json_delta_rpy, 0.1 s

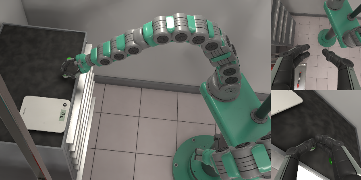R 837 -464 45, 77 -25 -59, 8 -87 48, 0, tips 0 -9 145, 12 6 146, -12 7 147. L 431 191 233, -17 -42 -89, -92 40 -1, 33, tips 0 26 145, 12 -25 147, -12 -24 147. Camera 913 500 1419, -23 -47 -85, -94 33 7

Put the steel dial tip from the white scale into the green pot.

{"right": {"grip": 0.11, "thumb": {"thumb_x": 0.0, "thumb_y": -3.5, "thumb_z": -0.2}, "index": {"index_x": 0.0, "index_y": 3.4, "index_z": 0.0}, "middle": {"middle_x": 0.0, "middle_y": 3.2, "middle_z": -0.2}}}
